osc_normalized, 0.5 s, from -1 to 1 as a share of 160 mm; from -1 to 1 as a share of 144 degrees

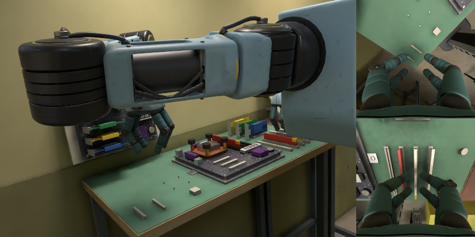R 384 -250 58, 0 0 -100, 1 -100 0, 16, tips 19 -16 131, 19 16 131, -19 16 131, -19 -15 131. L 346 299 151, 0 0 -100, -79 -62 0, 33, tips 19 24 131, 19 -24 131, -19 -24 131, -19 24 131. Base. Camera -227 592 350, 82 -54 -22, -57 -82 -11

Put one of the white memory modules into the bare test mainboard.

[-0.007, 0.001, -0.054, 0.000, 0.000, 0.000, 0.72, 0.000, 0.000, 0.000, 0.000, 0.000, 0.000, 0.000, 0.000, 0.000, 0.000, 0.000, 0.000, 0.000, 0.000, 0.000, 0.000, 0.000, 0.000, 0.42, 0.000, 0.000, 0.000, 0.000, 0.000, 0.000, 0.000, 0.000, 0.000, 0.000, 0.000, 0.000, 0.000, 0.000, 0.000]
